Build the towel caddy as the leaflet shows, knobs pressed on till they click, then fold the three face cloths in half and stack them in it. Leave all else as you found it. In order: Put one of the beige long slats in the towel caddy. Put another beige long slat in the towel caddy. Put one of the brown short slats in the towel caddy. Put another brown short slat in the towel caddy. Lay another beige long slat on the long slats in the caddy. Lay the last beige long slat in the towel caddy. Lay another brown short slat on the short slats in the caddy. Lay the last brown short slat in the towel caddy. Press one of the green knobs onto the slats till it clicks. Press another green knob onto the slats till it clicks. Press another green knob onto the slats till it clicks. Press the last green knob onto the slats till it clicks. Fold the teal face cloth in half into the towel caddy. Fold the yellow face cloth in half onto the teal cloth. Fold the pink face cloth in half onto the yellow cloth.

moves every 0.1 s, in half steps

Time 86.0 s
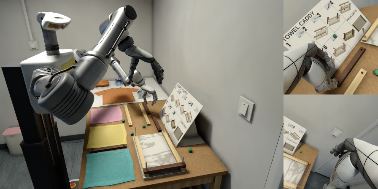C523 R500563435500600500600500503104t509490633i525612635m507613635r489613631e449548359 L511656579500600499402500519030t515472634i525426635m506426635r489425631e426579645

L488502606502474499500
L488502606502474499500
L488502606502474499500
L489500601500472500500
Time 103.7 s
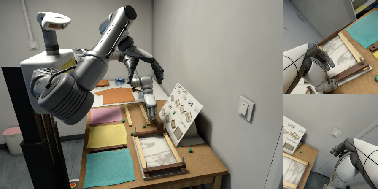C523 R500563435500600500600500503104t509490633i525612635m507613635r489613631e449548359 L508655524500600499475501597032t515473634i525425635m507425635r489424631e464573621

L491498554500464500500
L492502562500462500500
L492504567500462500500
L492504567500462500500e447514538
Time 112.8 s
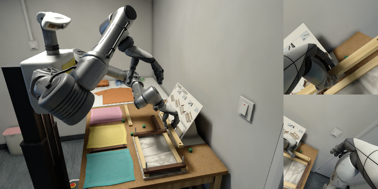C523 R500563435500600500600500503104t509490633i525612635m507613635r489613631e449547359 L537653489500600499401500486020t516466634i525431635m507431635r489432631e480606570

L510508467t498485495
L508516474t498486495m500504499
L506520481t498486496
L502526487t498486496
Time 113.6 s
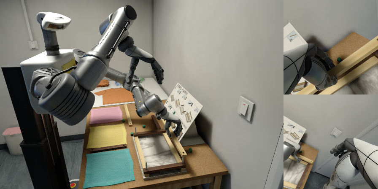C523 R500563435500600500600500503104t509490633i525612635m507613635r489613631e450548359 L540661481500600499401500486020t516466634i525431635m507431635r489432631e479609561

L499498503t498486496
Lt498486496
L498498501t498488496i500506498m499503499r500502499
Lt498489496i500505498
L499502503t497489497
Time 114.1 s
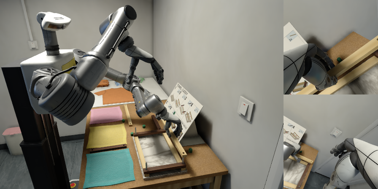C523 R500563435500600500600500503104t509490633i525612635m507613635r489613631e450548359 L540662481500600499401500486020t516467634i525431635m506431635r489432631e479609561

L499504503t498486496i499506498
L496504501497502499500t499480493i499510497m500505498
L496502501t499478493m500506498
Lt499479493i499511497r500503499
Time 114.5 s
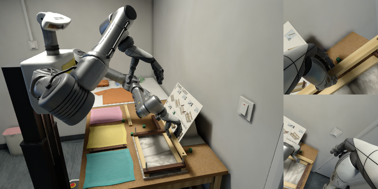C523 R500563435500600500600500503104t509490633i525612635m507613635r489613631e450548359 L540663481501600498401500487019t516466634i525431635m506431635r489431631e479610562

Lt499479493
Lt498480493
Lt498481494
Lt498482494i498510497
Lt498482494
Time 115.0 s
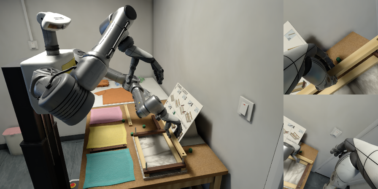C523 R500563435500600500600500503104t509490633i525612635m507613635r489613631e450548359 L540663481501600498401500487019t516466634i525431635m506431635r489432631e479610562

L497496503t498483494i499509497m500505498r500502499
L498496505t498483494
Lt498483495
Lt498482494
Lt498480493i499510497
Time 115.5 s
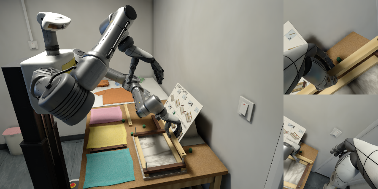C523 R500563435500600500600500503104t509490633i525612635m507613635r489613631e450548359 L540663482501600498401500487019t516466634i525431635m506431635r489432631e479610562

L496498501t498480493
L496498499500498500500t498480493
L497500499t498480493m500506498
Lt498480493
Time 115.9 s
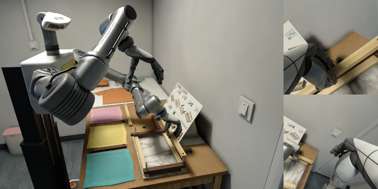C523 R500563435500600500600500503104t509490633i525612635m507613635r489613631e450548359 L540663481501600498401500486019t516466634i525431635m506431635r489431631e479610562

Lt498480494
Lt498480494
Lt498481494
Lt497481494m500505498
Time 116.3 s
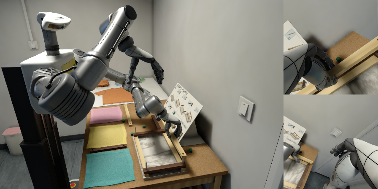C523 R500563435500600500600500503104t509490633i525612635m507613635r489613631e450548359 L540663481501600498401500486019t516466634i525431635m507431635r489431631e479610562

Lt497483494i499509497
L497498503501498502500t497483495i499508498r500501500
L497500503t497484495
L499502503500500500500t497484495
L499504503t497484495m500504499r500502499
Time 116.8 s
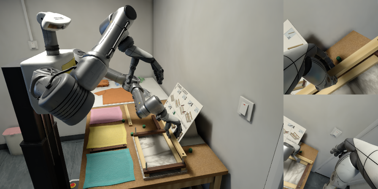C523 R500563435500600500600500503104t509490633i525612635m507613635r489613631e450548359 L540664482500600498401500485019t516466634i525431635m507431635r489431631e478610561

L497504503t497485495i499508498
L496502501t497485496
L496502501t496486496i499507498r500501500
Lt496486496
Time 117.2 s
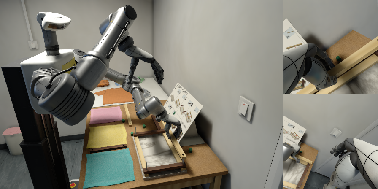C523 R500563435500600500600500503104t509490633i525612635m507613635r489613631e450548359 L540665482500600498401500486020t516466634i525431635m507431635r489431631e478611561

Lt496487496
Lt496488496i499506498
Lt496489496
L499498503t496489497m499504499
L499500503t496486496i499507498m499504498r500502500
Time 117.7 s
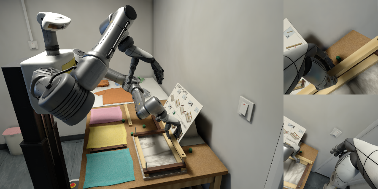C523 R500563435500600500600500503104t509490633i525612635m507613635r489613631e450548359 L540665482500600498401500486020t516467634i525431635m507431635r489431631e478611561

L498504501t497482494i499509497m500505498r500502499
L498508501t497482494m500505498r500503499
L498512501t497482494i499510497
L499514503t497481494m500506498r500502500
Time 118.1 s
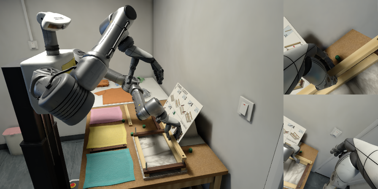C523 R500563435500600500600500503104t509490633i525612635m507613635r489613631e450548359 L540667482500600498401500486019t516466634i525431635m507431635r489432631e478612561

L499516503t497480494e499500496
L496516501t497480494
L496514501t497481494r500503499
L498514501t497483494
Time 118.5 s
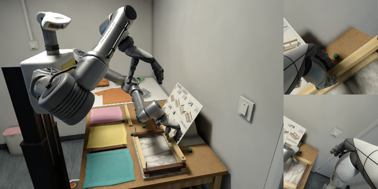C523 R500563435500600500600500503104t509490633i525612635m507613635r489613631e450547359 L540671482500600498401500486019t516466634i525431635m507431635r489431631e477613560

L498514501t496484495i499508498m499505498
L498514501t496485495
L497512503t496486495r500502499
L497508503t496486496i499507498
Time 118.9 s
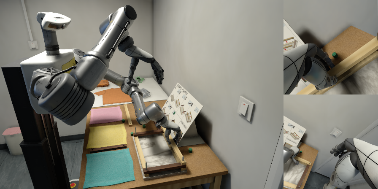C523 R500563435500600500600500503104t509490633i525612635m507613635r489613631e450547359 L540674481500600498401500486020t516467634i525431635m506431635r489432631e476614560

L499506503t496486496m500504499
Lt496484495i499508498
Lt496483495r500501500
Lt496483495
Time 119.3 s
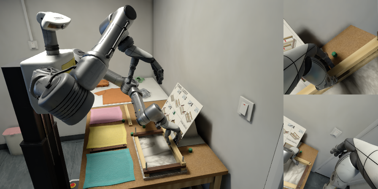C523 R500563435500600500600500503104t509490633i525612635m507613635r489613631e450547359 L540675481500600498401500486020t516467634i525431635m506431635r489432631e476615560

Lt496484495
Lt497489497i500506499m500503499
Lt499496499i500502499m500501499r500501500
Lt500501500i500499500m500499500r500499500
hold
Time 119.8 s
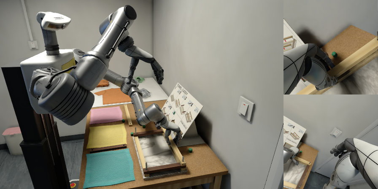C523 R500563435500600500600500503104t509490633i525612635m507613635r489613631e450547359 L540675481500600498401500485022t515468634i525430635m506430635r489431631e476615560

Li500499500m500499500r500498500
Lt500501500i500499500m500499500
Lt500503500i500497500m500497500r500497500
Lt499504500i500497500m500496500r500497500
Lm500497500r500497500
Lr500498500
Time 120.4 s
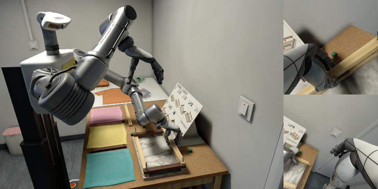C523 R500563435500600500600500503104t509490633i525612635m507613635r489613631e450547359 L540675481500600498401500486029t515472634i525427635m506427635r489427631e476615560

hold
hold
L496484501t500501500i500499500m500499500r500498500
L496470501
L499452503
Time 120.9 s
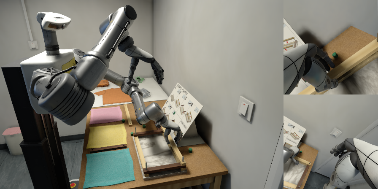C523 R500563435500600500600500503104t509490633i525612635m507613635r489613631e450547359 L540673481500600498401500486032t515473634i525426635m506425635r489425631e476614560

L497440503e515472507
L491428512e517466517
L483424525e514468529
L467442552e501484557
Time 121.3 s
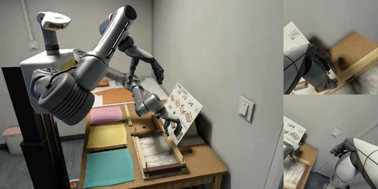C523 R500563435500600500600500503104t509490633i525612635m507613635r489613631e450547359 L539661483500600498401500485032t515473634i525425635m506425635r489424631e479608565

L453466576e487498579
L443488590e477508591
L438498596e469510593
L438504594e464510591
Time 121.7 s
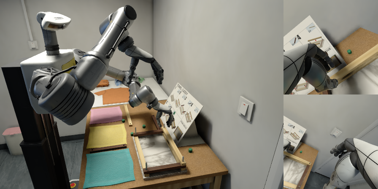C523 R500563435500600500600500503104t509490633i525612635m507613635r489613631e450548359 L530655498501600498401501486032t515473634i525425635m506425635r489424631e475609583

L440504593503498501500e460504590
L440504593
L438504594
L438504596
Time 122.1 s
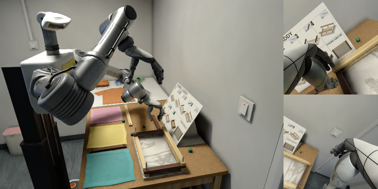C523 R500563435500600500600500503104t509490633i525612635m507613635r489613631e449548359 L518655517501600499401501485032t515473634i525425635m506425635r489424631e465610602

L438504596e440488589
L440504595e436480588
L440504593e431476586
L440504593e425474582
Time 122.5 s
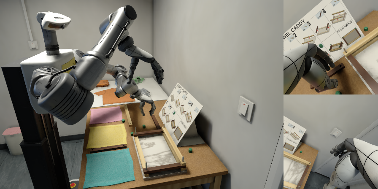C523 R500563435500600500600500503104t509490633i525612635m507613635r489613631e449547359 L504656538501600499401501485032t515473634i525425635m506425635r489424631e452607620

L439504591e420470579
L439502591e416460576
L439502591e413450571
L440504593
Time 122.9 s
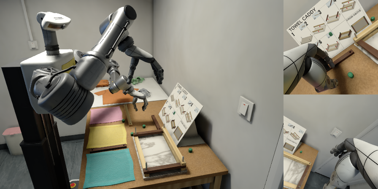C523 R500563435500600500600500503104t509490633i525612635m507613635r489613631e449548359 L492657557501600499401501485032t515473634i525425635m506425635r489424631e434599637

L442502588
L454502569
L470500547
L479502531502500499500e486450515
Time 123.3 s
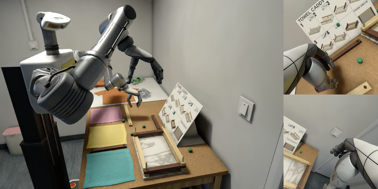C523 R499563436500600500600500503104t509490633i525612635m507613635r489613631e449548359 L483657572501600499401500485032t515473634i525425635m506425635r489424631e418588646

L481502530e517408511
L478500535e518396509
L467498552501498502500e481410513
L451504570e440432517
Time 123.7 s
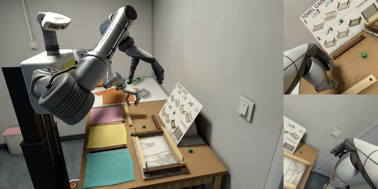C523 R500563435500600500600500503104t509490633i525612635m507613635r489613631e450548359 L478658580501600500401501485032t515473634i525425635m506425635r489424631e417570649

L444520581e423450516
L448542575e442470510
L464564553
L484572527
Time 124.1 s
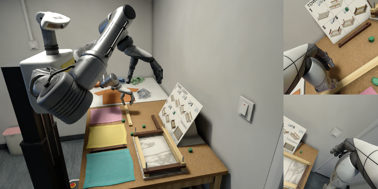C523 R499562436500600500600500503104t509490633i525612635m507613635r489613631e449547359 L468666594501600500401501484032t515473634i525425635m506425635r489424631e405564651

L494572508
L498560501
L497546499
L497536499
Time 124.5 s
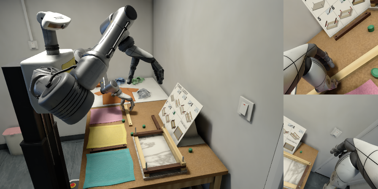C523 R500563436500600500600500503104t509490633i525612635m507613635r489613631e449548359 L468678595500600500401500484032t515473634i525425635m506425635r489424631e407574651

L497530499
L497526499
L497524499
L500520500e509516497
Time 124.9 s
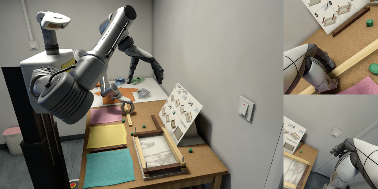C523 R500563436500600500600500503104t509490633i525612635m507613635r489613631e449548359 L468685595500600500401500484032t515473634i525425635m506425635r489424631e408579650

L500514500e509512497
Le508506497
hold
hold
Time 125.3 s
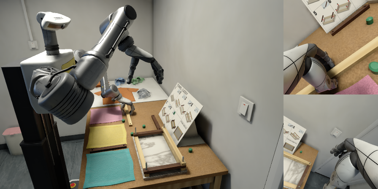C523 R500563436500600500600500503104t509490633i525612635m507613635r489613631e450548359 L468687595500600500401500484032t515473634i525425635m506425635r489424631e409580650

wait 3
L499498498
hold
hold
Lt500499500i500499500
Lt501496500i500503500m500504500r500503500
Lt501495500i500504500m500505500r500504500
Lt501495500m500505500r500504500
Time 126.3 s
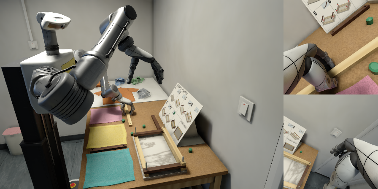C523 R500563436500600500600500503104t509490633i525612635m507613635r489613631e450548359 L468687595500600500401500484026t515470634i525427635m506428635r489426631e409580650

Li500504500m500504500r500504500
Lt500497499i500501500m500501500r500506500
Lt501484495i499508498m500504498
Lt503472489i498514495m500507496
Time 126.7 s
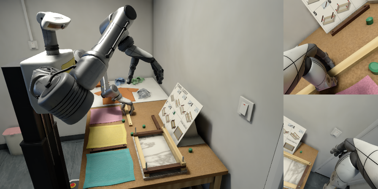C523 R500563436500600500600500503104t509490633i525612635m507613635r489613631e450548359 L468687595500600500401500484021t516467634i525430635m506431635r489431631e409580650

Lt503471489i498515495m500508497r500505499
Lt503472489i498516495m500509497r500505498
Lt503472489i498517494r500506498
Lt502473490i498516495
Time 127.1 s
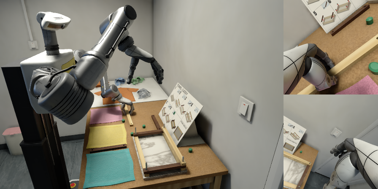C523 R500563436500600500600500503104t509490633i525612635m507613635r489613631e450548359 L468687595500600500401500484019t516466633i524431635m507431635r489432631e409580650

Lt502476491i499514495m499507497r500504499
Lt501479493i499511497m499506498
L497494499t501482494i499509497m500505498r500503499
L497486499t501483494
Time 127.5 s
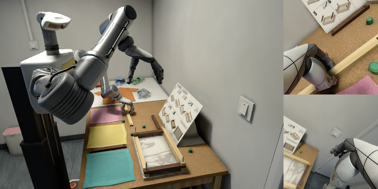C523 R500563436500600500600500503104t509490633i525612635m507613635r489613631e450548359 L468687595500600500401500484019t516466634i524431635m506431635r489432631e409580650

L499474498t500485495i499508497m500504498
L499464498t500485496
L499454498t500483494i500509497m500505498
L501444497t501478493i499512497m500506498
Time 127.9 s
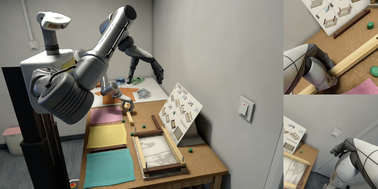C523 R500563436500600500600500503104t509490633i525612635m507613635r489613631e450548359 L468680595500600500401500484020t516467634i524431635m506431635r489432631e408575651

L514438491t501476492m500507498
L528436482t501475491i498513496r500504499
L544440474500502500500t501477492e528474496
L558442467t501479493i499512496
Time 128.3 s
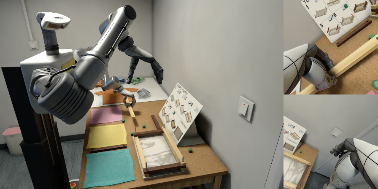C523 R500563436500600500600500503104t509490633i525612635m507613635r489613631e450548359 L472669593500600500401500484019t516466634i524431635m507431635r489432631e409568651

L563446457498502501500t500481494i500511497m500506498
L561452449t500483494i500510497
L553456439499502498500t500484495i499509497m500505498r500503499
L544464427499502498500t500485496i499508498
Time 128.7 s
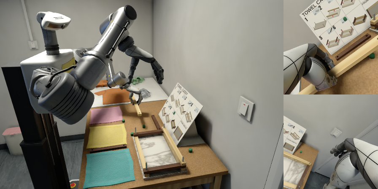C523 R500563436500600500600500503104t509490633i525612635m507613635r489613631e450548359 L486658582500600499401500486019t516467634i525431635m507432635r489432631e420569648

L535472418t500486496i499507498m500504499e582528469
L529480414t500485496
L521488410t499486496
L514494406t499486496i499506498
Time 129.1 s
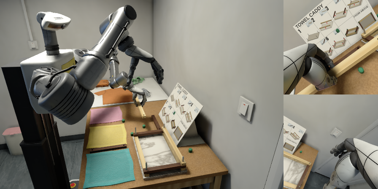C523 R500563435500600500600500503104t509490633i525612635m507613635r489613631e450548359 L492654567500600498401500486020t516467634i525431635m507432635r489432631e437576641

L509494406t499487496
L509494406t499488497m499503499e584542437
L510496407t499488497i500505499e582536431
L507498406t499487496i500506498e577536424
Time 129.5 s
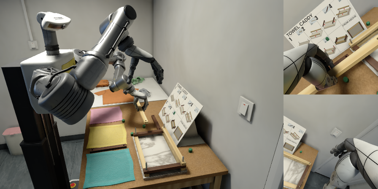C523 R500563435500600500600500503104t509490633i525612635m507613635r489613631e449548359 L495654545500600499401500486020t516467634i525431635m506432635r489433631e453586628

L505496407t499487496e570538420
L503496406t499487496e566534417
L499498407t499487496e561530415
L497500408t499486495i499507498m500504498e555528411
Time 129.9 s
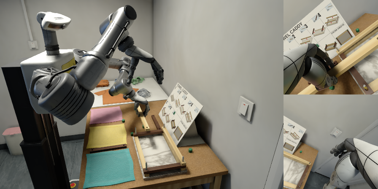C523 R500563435500600500600500503104t509490633i525612635m507613635r489613631e449548359 L496654526500600499401500486020t516467634i525431635m506432635r489433631e467593611

L497498408t499485495e549526411
L495500408t499484495e542526409
L493500407t500480494i499510497m500506498r500504499e537524406
L491500408t500477493i499512497e533520406
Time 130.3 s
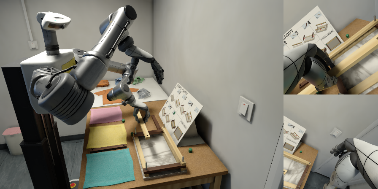C523 R500563435500600500600500503104t509490633i525612635m507613635r489613631e449547359 L496654506500600499401500486019t516467634i525431635m506432635r489433631e476598592

L492498410t500477492e527518408
L493498413t500478492e520516412
L492500422t499481494i498510497e514514419
L493500432t499484495i498508497m500505498e511508428
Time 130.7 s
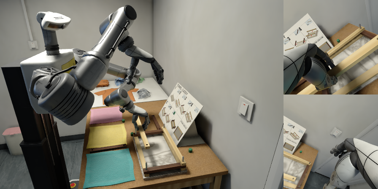C523 R500563435500600500600500503104t509490633i525612635m507613635r489613631e449547359 L494654488500600499401500486019t516466634i525431635m506432635r489432631e481602573

L495500443t498486496i499507498
L495502451t498488497m500504499
L495506461t498488497i500506498r500503499
L495512468t498488496m500503499
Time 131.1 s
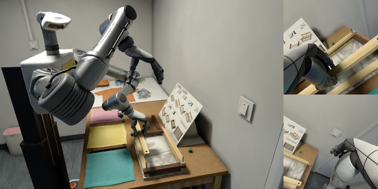C523 R500563435500600500600500503104t509490633i525612635m507613635r489613631e450547359 L494655477500600499401500486020t516468634i525431635m506432635r489433631e482604562

L496518478t498489497i499505499
L497524484t498490497i499504499m500502499
L497522492t498488497i499505499m500503499
L497518497t498487496e499504496
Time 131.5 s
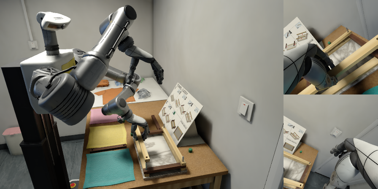C523 R500563435500600500600500503104t509490633i525612635m507613635r489613631e450547359 L493660473500600499401500486020t516468634i525431635m506432635r489433631e480606558

L496510501t498488496
Lt498488497
L499498503t498488497
Lt498486496i500507498
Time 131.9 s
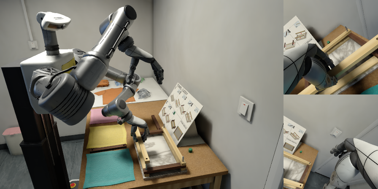C523 R500563435500600500600500503104t509490633i525612635m507613635r489613631e450548359 L493662473500600498401500486020t516467634i525431635m506432635r489433631e480606558

Lt498486496
Lt498487496i500506498
Lt498488497
L497498503t497488497i499505499
